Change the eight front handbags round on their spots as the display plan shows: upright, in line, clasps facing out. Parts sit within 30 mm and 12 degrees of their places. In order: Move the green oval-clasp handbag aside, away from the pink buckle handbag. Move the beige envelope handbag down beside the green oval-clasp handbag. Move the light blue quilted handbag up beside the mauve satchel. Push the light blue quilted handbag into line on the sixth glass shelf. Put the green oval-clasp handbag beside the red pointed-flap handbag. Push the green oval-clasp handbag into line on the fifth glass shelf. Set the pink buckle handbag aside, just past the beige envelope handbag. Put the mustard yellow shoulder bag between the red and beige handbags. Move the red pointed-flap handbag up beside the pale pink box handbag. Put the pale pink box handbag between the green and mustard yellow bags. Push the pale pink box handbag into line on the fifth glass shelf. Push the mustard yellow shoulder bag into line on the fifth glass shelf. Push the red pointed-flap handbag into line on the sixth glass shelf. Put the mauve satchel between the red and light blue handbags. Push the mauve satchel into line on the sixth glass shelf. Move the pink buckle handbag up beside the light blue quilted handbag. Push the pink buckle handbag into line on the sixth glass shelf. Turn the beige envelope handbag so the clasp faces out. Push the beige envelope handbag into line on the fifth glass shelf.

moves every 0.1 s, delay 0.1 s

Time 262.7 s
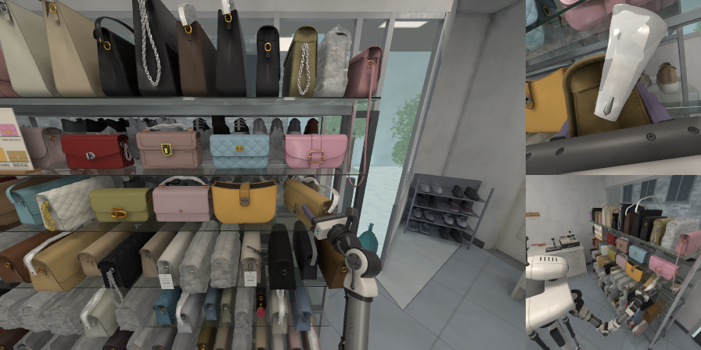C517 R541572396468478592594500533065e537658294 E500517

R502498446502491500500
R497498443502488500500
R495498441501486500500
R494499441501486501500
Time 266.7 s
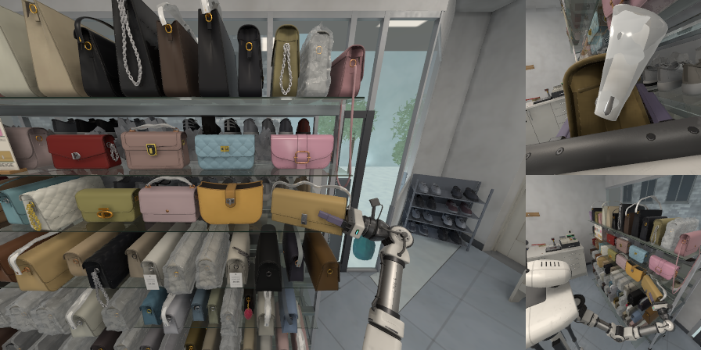C517 R545573396410477538540499592065e553632307 E500517

R492515511498501495500
R496518503497500494500
R499518500497500494500
R499514500498500494500
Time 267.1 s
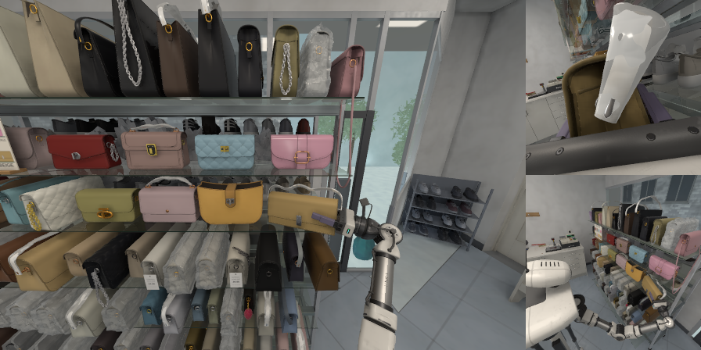C517 R543579399409485540540499592065e553632308 E500517

R499507500
hold
hold
R499504500498499497528
hold
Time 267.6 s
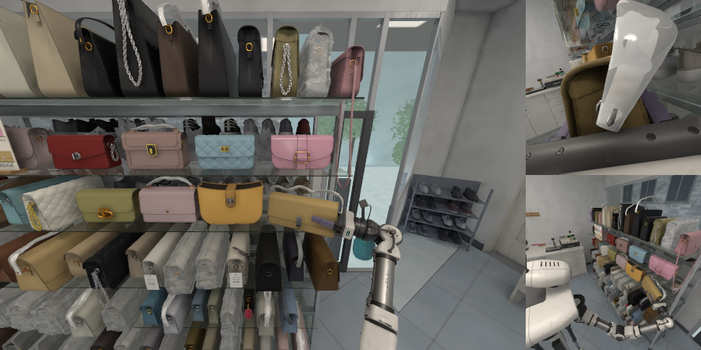C517 R543580399409487540540499591065e553631308 E500517

hold
hold
hold
hold
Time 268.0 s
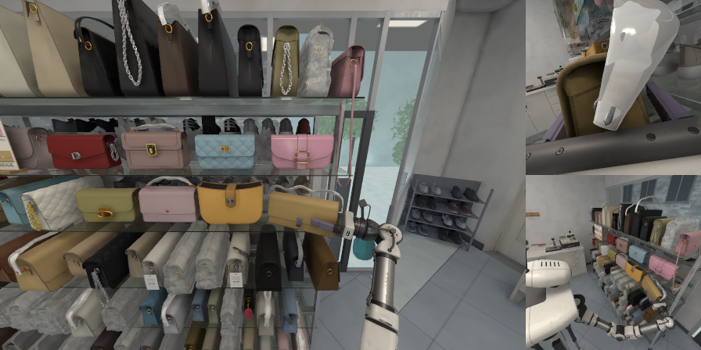C517 R542581399409489539540499592093e554631307 E500517

R509500496
R524500489
R537500484
R541500482
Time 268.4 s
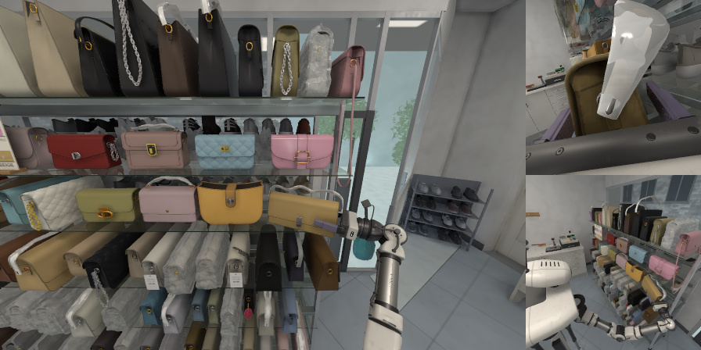C517 R549581396409490539540499592093e557628306 E500517

R535501479500502500500
R526500475499504499500e508507486
R511500471498508498500
R492499469498512497500
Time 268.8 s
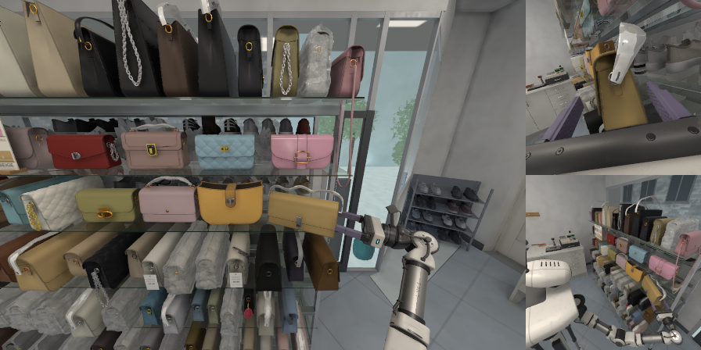C517 R561582388410490542542500591093e561628302 E500517

R479500466498515497500
R473499463497517496500
R471499468497517496500
R468499483498515497500
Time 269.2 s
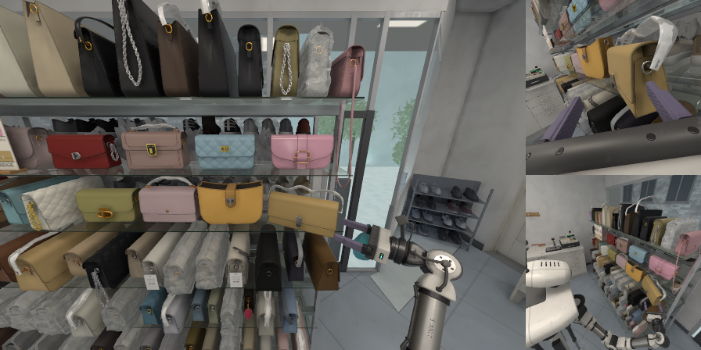C517 R554581372422497563563500578093e555650286 E500517

R467500501499512498500
R472500517500509499500
R483500525500506500500
R497500527
